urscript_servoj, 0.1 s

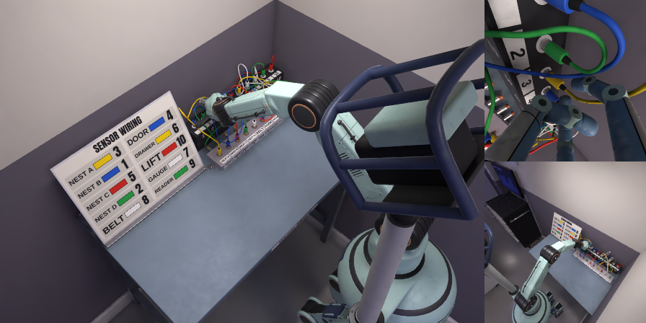R joints -6 43 82 -86 25 111, 739 -31 128, 68 -35 -64, 54 -35 77, 26, tips 0 28 103, 15 8 147, -15 8 146. Torso joints 287. Base. Camera -89 673 1240, 41 -43 -80, -72 -70 0
servoj([-0.0983, 0.7509, 1.4398, -1.5076, 0.4420, 1.9436])
rq_move(208)
set_thumb([0.000, 0.028, 0.103])
set_index([0.015, 0.008, 0.147])
set_middle([-0.015, 0.008, 0.146])
set_torso([0.287])
set_base([0.000, 0.000, 0.0000])

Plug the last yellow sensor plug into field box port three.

servoj([-0.1163, 0.6974, 1.5242, -1.5635, 0.4556, 2.0174])
rq_move(209)
